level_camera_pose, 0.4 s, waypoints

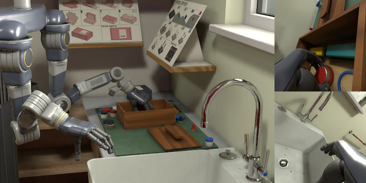R -132 566 1311, 34 94 -6, 93 -34 -14, 96, tips 15 -12 123, 21 106 124, 4 106 125, -13 107 122, -28 104 102. L 36 682 2042, 22 95 24, -86 7 50, 41, tips 16 -18 124, 24 -74 125, 6 -74 125, -10 -42 56, -22 -41 51. Base. Camera 1557, 0 27 96, 100 -1 0
R467641578534594494593466486096t500500500i500500500m500500500r500500500l500500500 L509670760522595524414507550041t500500500i500500500m500500500r500500500l500500500 B500500500

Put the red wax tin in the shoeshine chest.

R467641578533594494593466486096 L509665760521595524414507550059t500509500i500491500m500491500r500501504l500501503
